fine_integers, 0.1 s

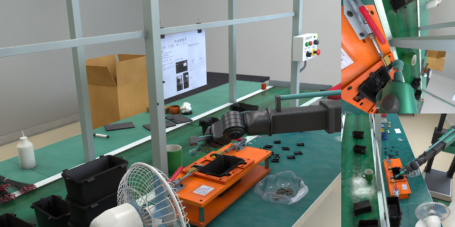R 781 -471 175, 36 -70 -61, 27 -55 79, 40. Camera 1320 589 643, -39 -88 -27, -91 42 -5
78097,-47081,17483,21832,5193,2613,4000

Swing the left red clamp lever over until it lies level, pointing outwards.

78494,-47187,16977,21539,5250,2667,4000
